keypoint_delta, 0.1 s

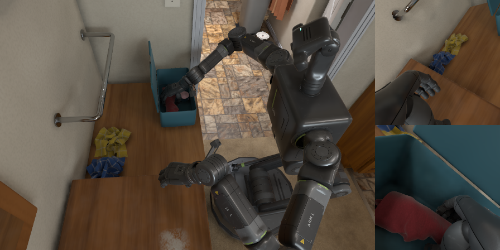R -58 998 893, -12 99 -1, -99 -12 -9, 53, tips 15 12 124, 22 79 126, 4 82 127, -14 81 123, -27 87 110. L -5 797 358, 0 100 0, 92 0 -38, 55, tips 15 -12 124, 21 -82 125, 4 -82 125, -12 -82 121, -27 -84 109. Base. Camera 1021, 3 80 60, 100 -3 0

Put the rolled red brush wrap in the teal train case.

R501501501520501500484498497t500487499i498508499m501505499r501505499l499503499 L500500500496500502504500499t500500500i500499500r500500500l500500500 B500500500
